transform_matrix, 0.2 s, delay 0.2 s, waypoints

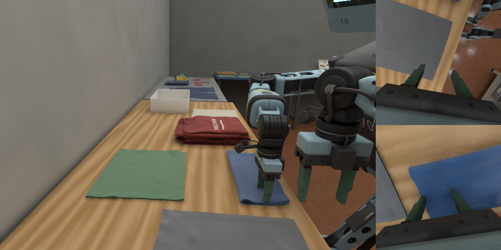R 436 58 23, 0 -1 -100, 0 -100 1, 62. L 406 306 172, 0 0 -100, -100 0 0, 65. Base. Camera 657 732 441, 2 -95 -30, -100 -3 2
right matrix: 1.000 -0.004 -0.002 0.436 -0.004 -1.000 -0.011 0.058 -0.002 0.011 -1.000 0.023; gripper: 0.062
left matrix: 0.004 -1.000 0.003 0.406 -1.000 -0.004 -0.001 0.306 0.001 -0.003 -1.000 0.172; gripper: 0.065
base: 0.000 0.000 0.000

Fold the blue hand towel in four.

right matrix: 1.000 -0.004 -0.002 0.437 -0.004 -1.000 -0.011 0.057 -0.002 0.011 -1.000 0.020
left matrix: 0.003 -1.000 0.002 0.406 -1.000 -0.003 -0.002 0.306 0.002 -0.002 -1.000 0.172
